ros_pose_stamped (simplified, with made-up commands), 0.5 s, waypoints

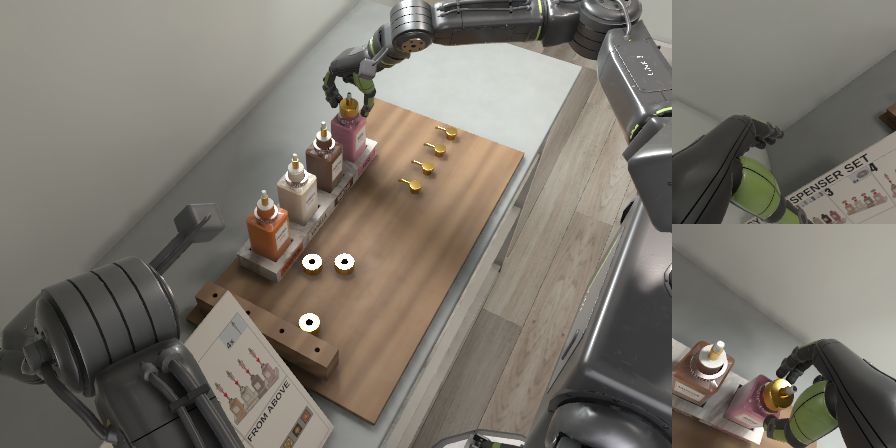R 592 -326 159, -1 0 -100, 100 -5 -1, 46, tips 15 16 124, 24 77 125, 6 77 125, -10 40 66, -21 39 59. L 467 354 411, 0 0 -100, -100 0 0, 96, tips 15 12 123, 21 -106 124, 4 -106 125, -13 -107 122, -28 -104 102. Base. Camera 158 455 920, 32 -54 -78, -86 -51 -1
right_pose: {position: {x: 0.5923, y: -0.3257, z: 0.1594}, orientation: {x: -0.725, y: -0.689, z: 0.004, w: 0.003}}
right_gripper: {position: 0.0457}
right_thumb: {thumb_x: 0.0146, thumb_y: 0.0162, thumb_z: 0.1242}
right_index: {index_x: 0.0236, index_y: 0.0769, index_z: 0.1252}
right_middle: {middle_x: 0.0063, middle_y: 0.0770, middle_z: 0.1250}
right_ring: {ring_x: -0.0099, ring_y: 0.0404, ring_z: 0.0658}
right_little: {little_x: -0.0215, little_y: 0.0387, little_z: 0.0594}
left_pose: {position: {x: 0.4666, y: 0.3539, z: 0.4113}, orientation: {x: 0.708, y: -0.707, z: 0.000, w: 0.001}}
left_gripper: {position: 0.0960}
left_thumb: {thumb_x: 0.0150, thumb_y: 0.0120, thumb_z: 0.1231}
left_index: {index_x: 0.0211, index_y: -0.1057, index_z: 0.1242}
left_middle: {middle_x: 0.0040, middle_y: -0.1062, middle_z: 0.1253}
left_ring: {ring_x: -0.0126, ring_y: -0.1069, ring_z: 0.1215}
left_little: {little_x: -0.0282, little_y: -0.1044, little_z: 0.1022}
base: {forward: 0.0000, left: 0.0000, turn_left: 0.000}

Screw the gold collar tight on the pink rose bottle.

right_pose: {position: {x: 0.5930, y: -0.3277, z: 0.1608}, orientation: {x: -0.408, y: -0.913, z: -0.001, w: 0.002}}
right_thumb: {thumb_x: 0.0146, thumb_y: 0.0163, thumb_z: 0.1242}
right_index: {index_x: 0.0237, index_y: 0.0777, index_z: 0.1255}
right_middle: {middle_x: 0.0063, middle_y: 0.0776, middle_z: 0.1251}
right_ring: {ring_x: -0.0099, ring_y: 0.0405, ring_z: 0.0652}
right_little: {little_x: -0.0210, little_y: 0.0392, little_z: 0.0591}
left_pose: {position: {x: 0.4668, y: 0.3540, z: 0.4114}, orientation: {x: 0.708, y: -0.707, z: 0.001, w: 0.002}}
left_thumb: {thumb_x: 0.0150, thumb_y: 0.0119, thumb_z: 0.1231}
base: {forward: 0.0000, left: 0.0001, turn_left: 0.000}
